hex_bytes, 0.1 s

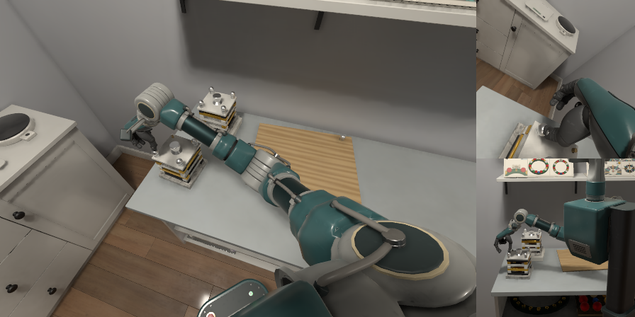R -303 503 421, 0 100 0, -92 0 38, 36, tips 15 20 124, 24 72 125, 6 72 125, -10 40 66, -21 39 60. Base. Head -26 54. Camera 672, 0 81 59, 100 0 0

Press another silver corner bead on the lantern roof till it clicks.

80680281A800800800A20800800800800800800800800800800800800800800800800800800800800
